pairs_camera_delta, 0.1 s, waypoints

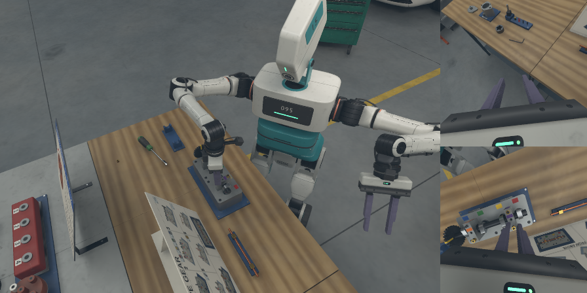R -9 127 1100, 5 68 73, 1 73 -68, 18. L 480 249 873, -2 97 22, -96 -9 27, 50. Base. Camera 1025, -5 -68 -73

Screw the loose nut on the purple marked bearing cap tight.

R: position x=+0 y=+0 z=-1 rotation rx=-1.3 ry=-18.3 rz=-19.8 | L: position x=+0 y=+0 z=+0 | base forward=+0 left=+0 turn_left=+0.0
